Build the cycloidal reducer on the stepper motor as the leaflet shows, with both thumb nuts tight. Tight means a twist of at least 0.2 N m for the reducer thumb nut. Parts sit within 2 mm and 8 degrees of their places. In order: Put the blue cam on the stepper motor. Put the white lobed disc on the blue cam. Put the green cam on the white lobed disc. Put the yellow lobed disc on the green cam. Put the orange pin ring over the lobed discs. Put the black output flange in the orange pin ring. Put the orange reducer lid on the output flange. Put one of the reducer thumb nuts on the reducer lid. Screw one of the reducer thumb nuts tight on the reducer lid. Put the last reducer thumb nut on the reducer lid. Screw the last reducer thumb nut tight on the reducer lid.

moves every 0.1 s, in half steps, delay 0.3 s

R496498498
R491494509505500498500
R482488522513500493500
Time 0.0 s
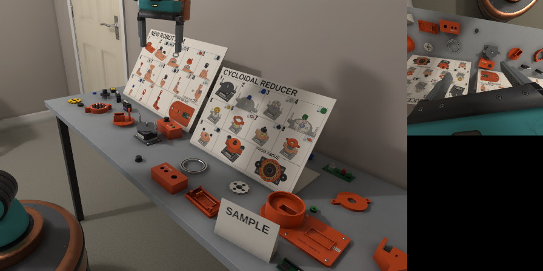C527 R469540465500600500410500544110

R464492549523498489500
R445504575530496484460
R429522601535494484460
R419534614536492482460
R414544618534492486460
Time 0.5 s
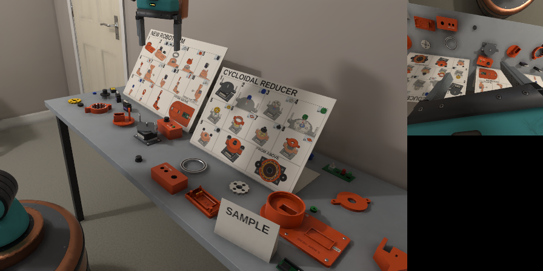C527 R467539468502600505410500543110

R413548617533492487465
R413552617530492488500
R413554617528492489500
R413556617522492491500
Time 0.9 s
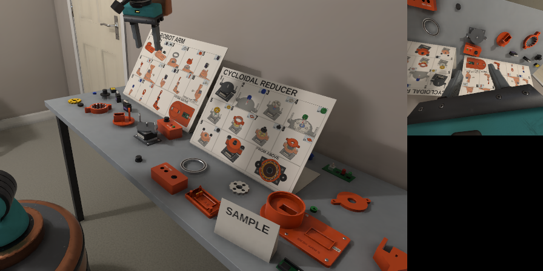C527 R456544485511597523408501540048

R413556615519492494500
R412558615516492495500
R412560613515492496500
R413562611513492497500
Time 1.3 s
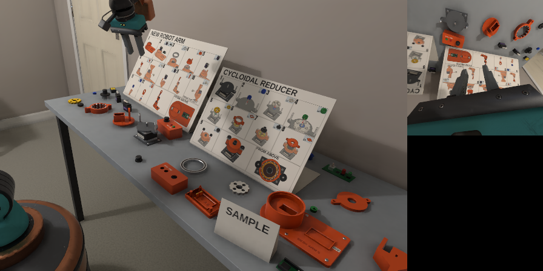C527 R441554506515591539407501536034

R413562611511490496500
R413562611508488497500
R413562611507486499500
R413564611507482499500
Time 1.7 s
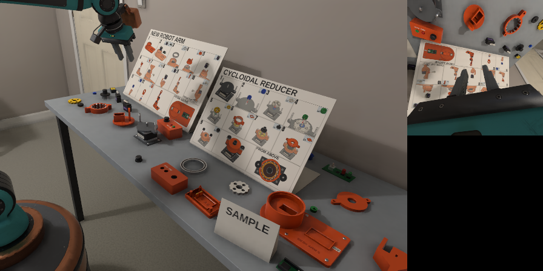C527 R429562522516588545405500532034

R412564613507478499500
R411566612506474501500
R411566612504470500500
R412566610504464500500
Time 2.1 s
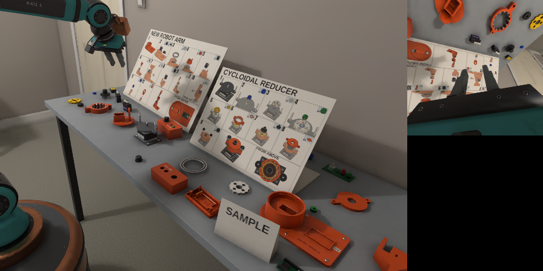C527 R416572540514586549403501526034

R411566612506458501500
R411564612506450501500
R411566612506444501500
R411566612508438502500
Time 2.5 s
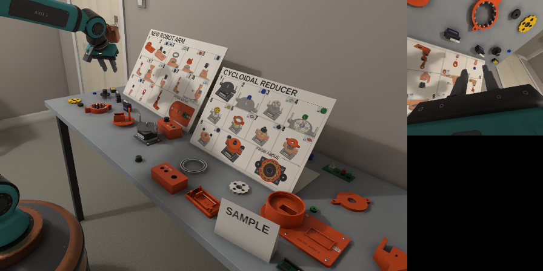C527 R402583558506585553401501511034

R410568609507434504500
R411568607509430504500
R412572606506426505500
R418570598508428506500
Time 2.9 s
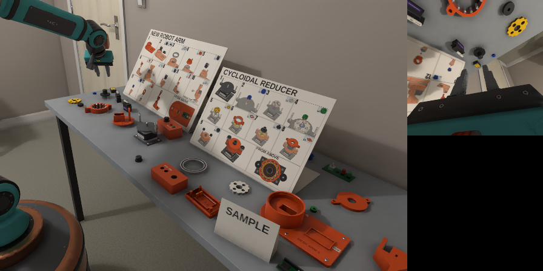C527 R388594575491583554402501482034

R426568586506430505500
R443560565506442505500
R458550544503458504500
R477534524503474504500
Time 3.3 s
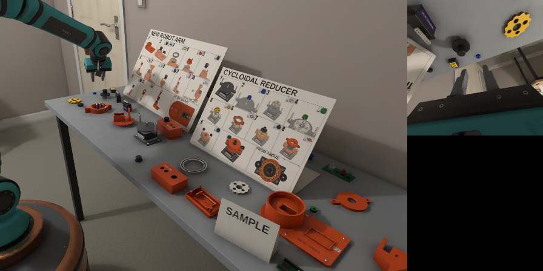C527 R372607594466581548418500442034

R488518510
hold
R498500499500498500500
hold
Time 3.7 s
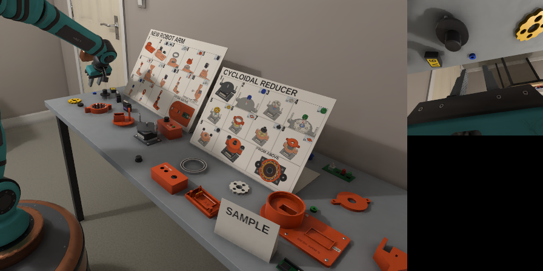C527 R366614601455580541433500426034

hold
R500498500
hold
hold
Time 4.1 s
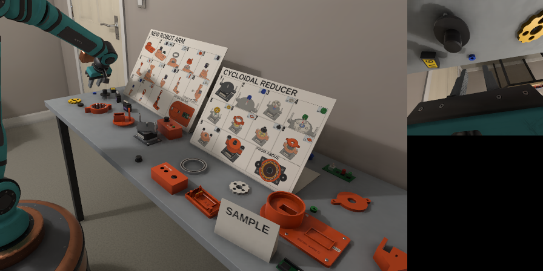C527 R366615602454579540435500424034

hold
hold
hold
R499496497
R500496496
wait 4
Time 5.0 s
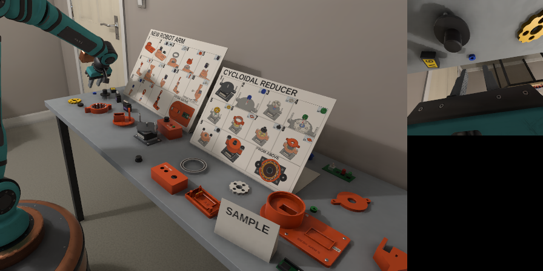C527 R366615602454579540435500424034

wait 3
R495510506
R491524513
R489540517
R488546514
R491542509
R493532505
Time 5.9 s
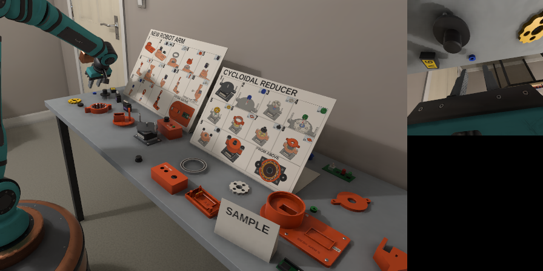C527 R365616602454579540435500424034

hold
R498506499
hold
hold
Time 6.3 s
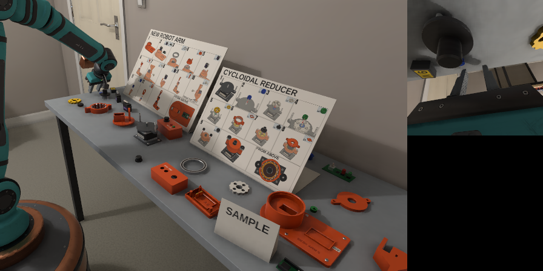C527 R364623605454579540435500424034

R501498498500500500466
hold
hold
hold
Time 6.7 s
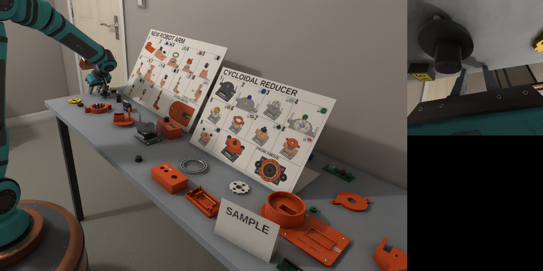C527 R363625605454579540435500424026

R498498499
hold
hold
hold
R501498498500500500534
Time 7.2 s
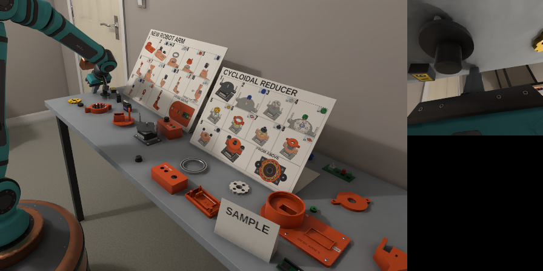C527 R363625605454579540435500424000

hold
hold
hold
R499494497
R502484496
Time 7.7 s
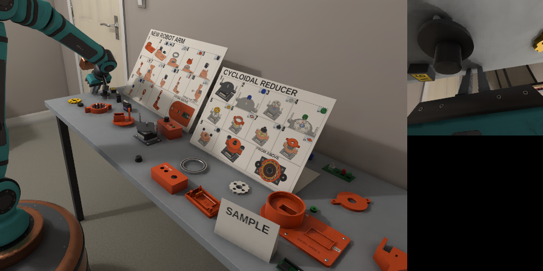C527 R363625605454580540435500424023

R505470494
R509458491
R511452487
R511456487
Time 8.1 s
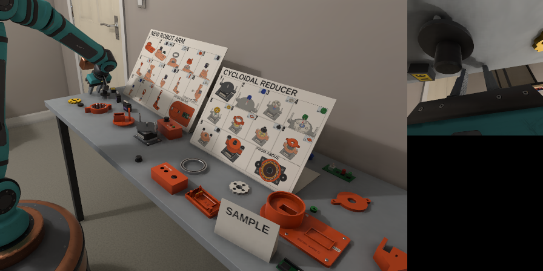C527 R363624605454580540435500424034

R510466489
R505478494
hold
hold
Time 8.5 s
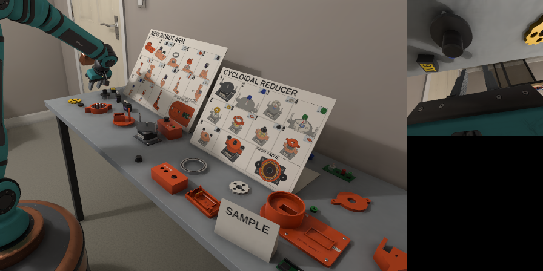C527 R365618603454580540435500424034

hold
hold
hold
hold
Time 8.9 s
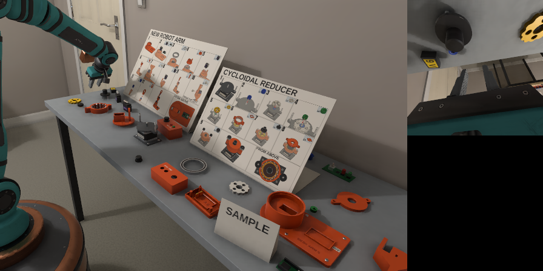C527 R366615603454580540435500424034

R514498498502510501500
R532498498502522501500
R552498499502532501500
R564498498500538500500
R561498499500534500500
R547498499500526500500
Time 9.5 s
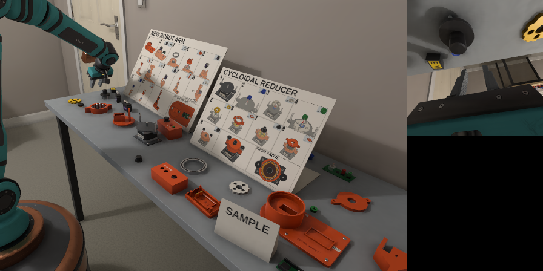C527 R368616603456579543430500429034

R530498499501516498500
hold
hold
hold
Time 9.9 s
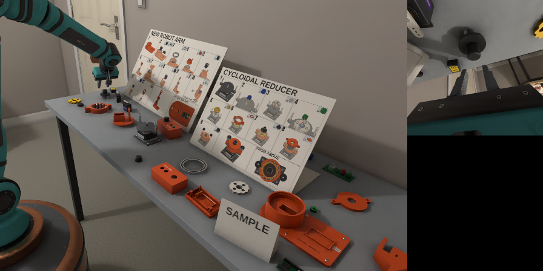C527 R378615603464579550419500442034

hold
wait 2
R498496499498488499500
R497494501496474498500
R499496502496456496500
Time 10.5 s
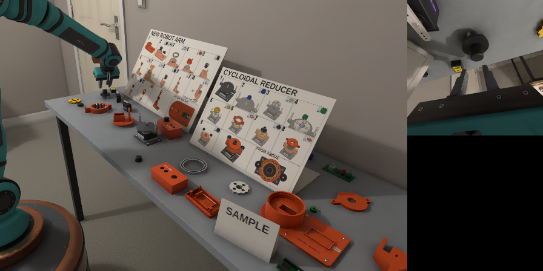C527 R379616603466579551417500444034

R498498504494444495500
R501498503495440493500
R499500502494442495500
R500500500496452496500
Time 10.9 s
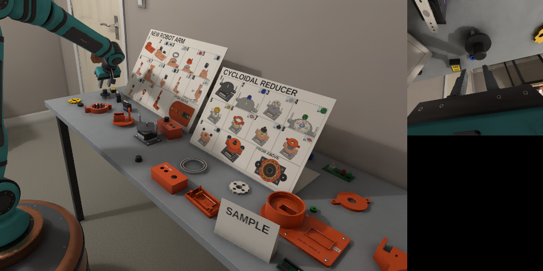C527 R379615603460581544427501432034

R500500500496464498500
R499498497496478498500
R499498497498490499500
hold
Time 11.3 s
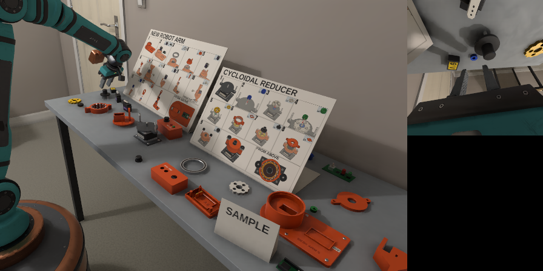C527 R379616604452583528450501413034

hold
hold
hold
hold
R496512500498500495500
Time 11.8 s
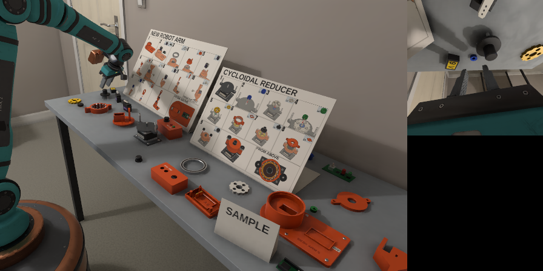C527 R379616604451584524456500410034

R490526502496500491500
R487540503496500491500
R487544503496500494500
R493538501
R495528502
R496516500
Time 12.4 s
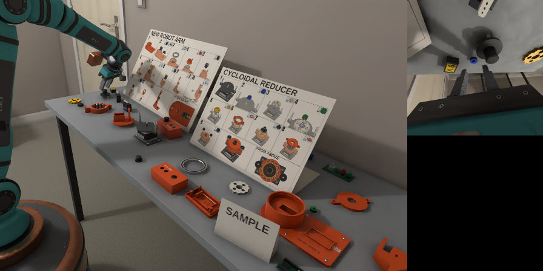C527 R377619604454586522456500410034

hold
hold
hold
R501498498501500498466
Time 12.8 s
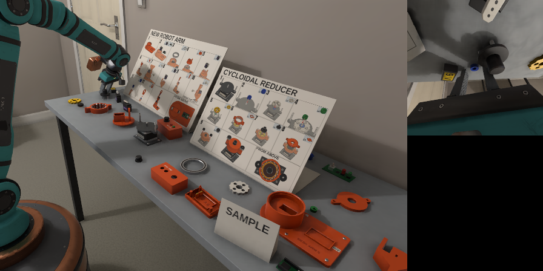C527 R376625605455586522456500410034

hold
hold
R498498499500500500500
hold
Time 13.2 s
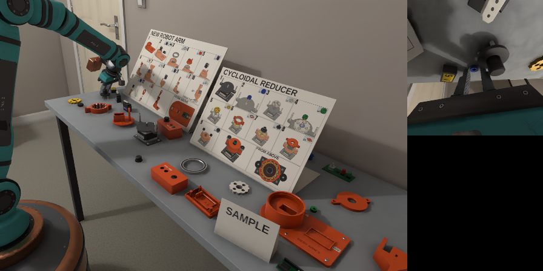C527 R376625604455587522456500410017

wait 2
R503478499500516500500
R505456498502532501500
R511432492502552501500
R517418484502564501500
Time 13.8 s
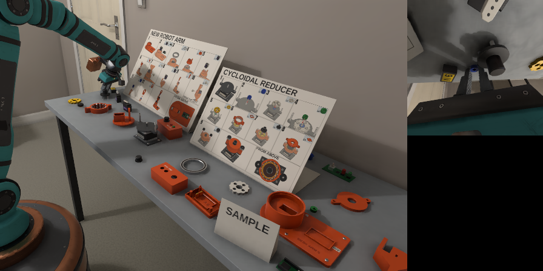C527 R376625605455587522456500410017

R526416470504574502500
R534420459504576502500
R544428444505578503500
R552436432505578503500
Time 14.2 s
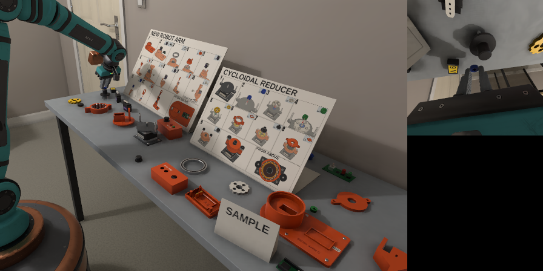C527 R378615603462586533433500426017

R561444419506578501500
R566450408504578500500
R573456398503578499500
R579462392503578499500
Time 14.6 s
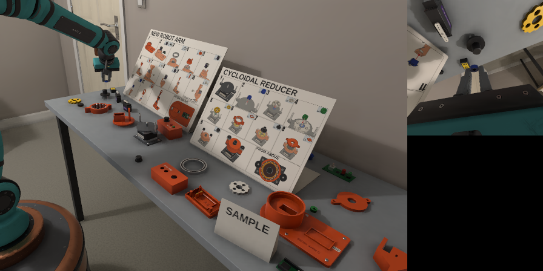C527 R386603593481585550406499466017

R582468385504578497500
R585472379502580496500
R585474375499580497500
R588476372499580497500
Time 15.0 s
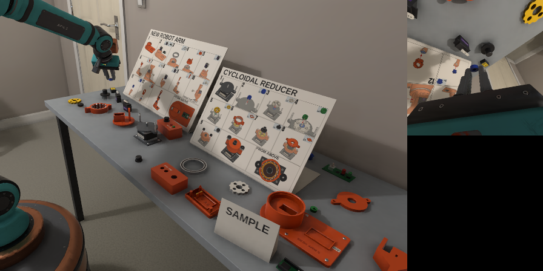C527 R397598579500584555400499503017

R588480372498578499500
R587482369496578498500
R587486369496580500500
R586488368496580500500
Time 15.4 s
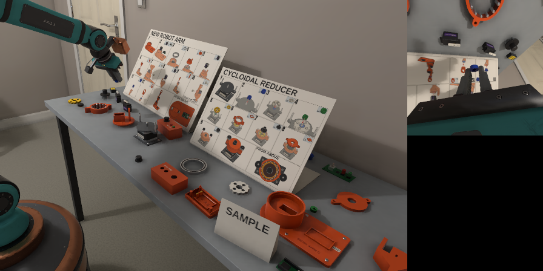C527 R412593557526583549413498550017

R585492370496580500500
R580496370496580500500
R579500374495580502500
R576504375495580502500
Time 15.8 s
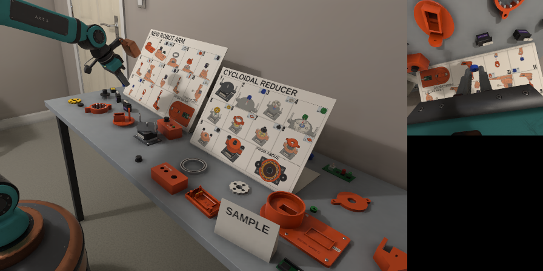C527 R424592539541584535438498578017

R571508379495580502500
R567512384495580502500
R562516390496580503500
R556522396496578503500
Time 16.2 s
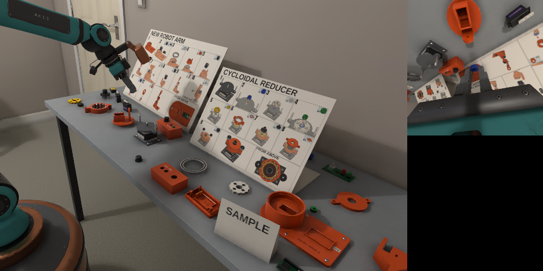C527 R437592520551585514477498597017

R550526404498578504500
R544528412498578504500
R536530424498580504500
R529532434496580503500
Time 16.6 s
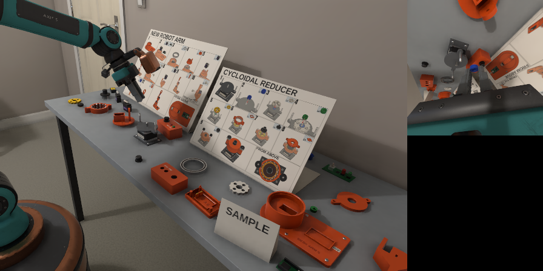C527 R447595503550586491520499598017

R521532444496580503500
R516532454497578501500
R509530464497576501500
R504526475497570501500
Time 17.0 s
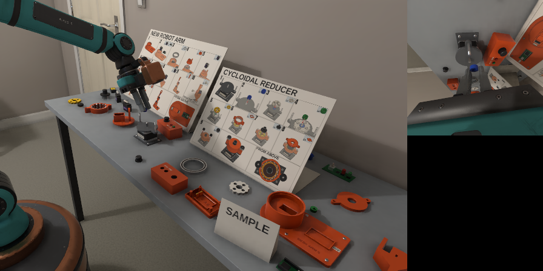C527 R453600491540587471560499580017

R499520484497556501500
R497514492497542501500
R496506496497526501500
hold
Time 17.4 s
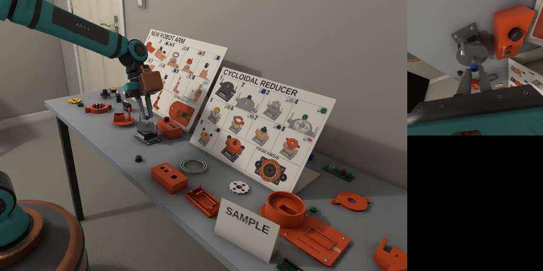C527 R454605485525587458587499549017

hold
hold
hold
hold
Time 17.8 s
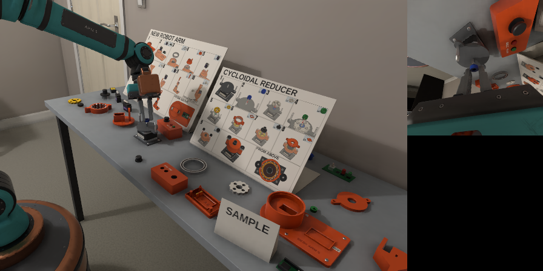C527 R454607485518587453593500536017

hold
hold
hold
R496498500
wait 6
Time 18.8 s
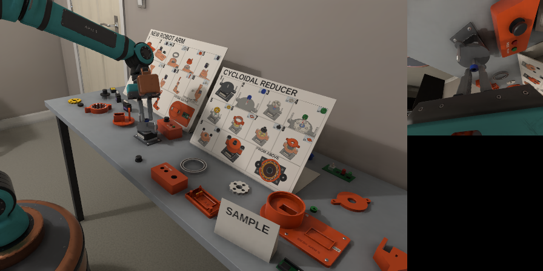C527 R454607485518587453593500536017

hold
R500502500
R502508501501502498500
R502512501
R500514500
R498514499
R498516499
R498516499
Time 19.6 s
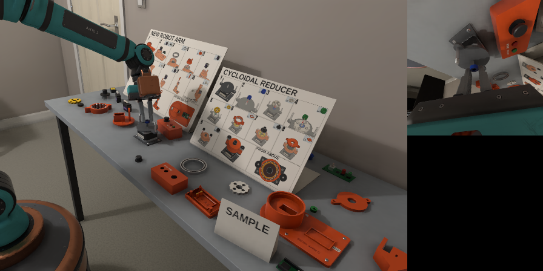C527 R454609485518587453594500535017

R498516499
hold
hold
R498500499
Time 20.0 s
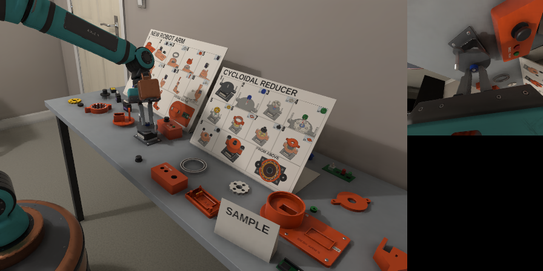C527 R454611485518587453594500535017

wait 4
R498500499500500500510
hold
hold
hold
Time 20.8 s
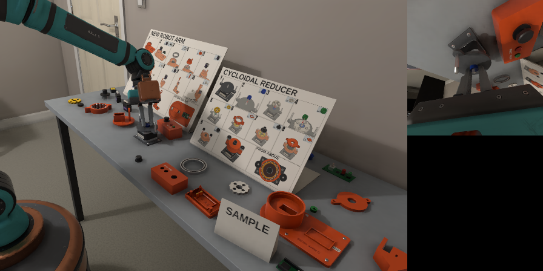C527 R454612485518587453594500535017

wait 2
R503480495504490502500
R515460487508476502540
R539444466510460503540
R565440445507446504540
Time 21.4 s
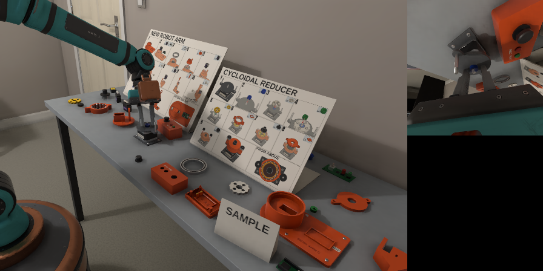C527 R454612485518587453594500535027

R588448426502438501522
R603460415496434496500
R608474409492430489500
R608484404489428486500
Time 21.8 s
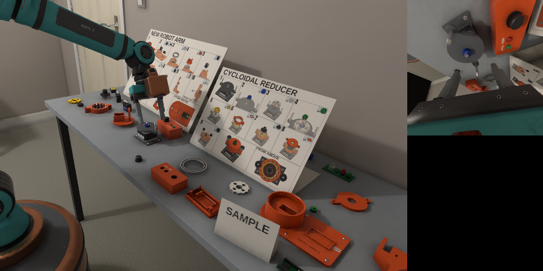C527 R461605479525589462584500555074

R607494401490430484500
R608500400491434482500
R606508399494446481500
R604514400493456483500
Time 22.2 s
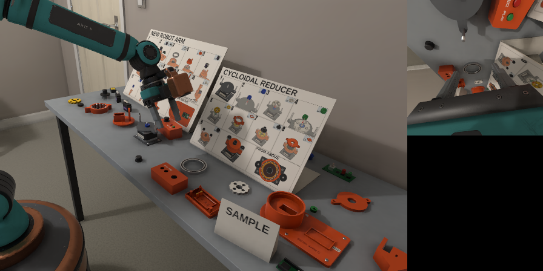C527 R481601464543586473553500585074

R602518399496470487500
R600520398496480489500
R601522396499488493500
R600522398500492496500
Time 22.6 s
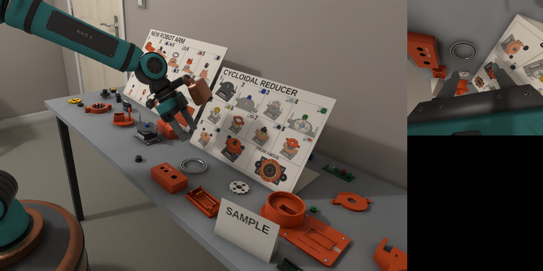C527 R496603450555582483530500595074

R600526398499494497500
R596528401
R588532410499498497500
R576534424499498497500
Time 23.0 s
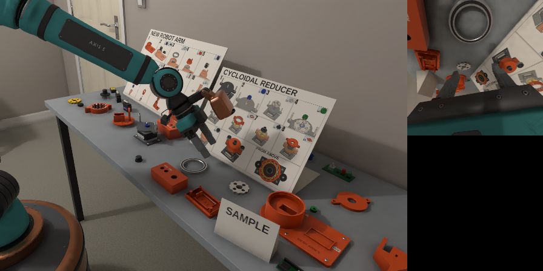C527 R512606434559580487523500597074

R554534444499496497500
R537530462
hold
R507508490
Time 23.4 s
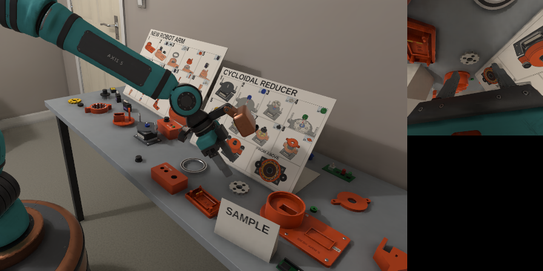C527 R527613419559580488520500598074

hold
hold
hold
hold
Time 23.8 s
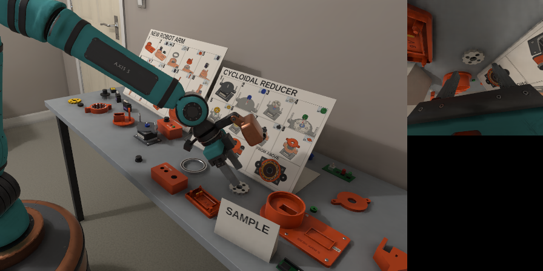C527 R530615417560579488519500598074

hold
R504510497500498500500
R511524496
R515538496
R517542497
R513538497
R506528496
